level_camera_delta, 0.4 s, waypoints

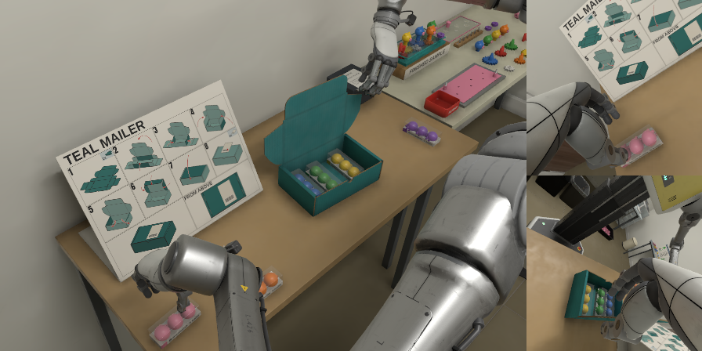R 268 706 1107, -42 91 -6, 15 0 -99, 45, tips 14 20 134, 25 81 136, 7 82 135, -12 81 131. L -172 807 544, -1 100 0, 74 1 -68, 50, tips 13 -18 134, 25 -84 136, 7 -84 135, -11 -84 131. Base. Camera 916, 0 68 73, 100 0 0

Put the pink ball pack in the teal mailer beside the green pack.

R500500500500500500499t500501500i500500500m500500500r500500500 L500573500500500500499t500500500i500501500m500500500r500500500
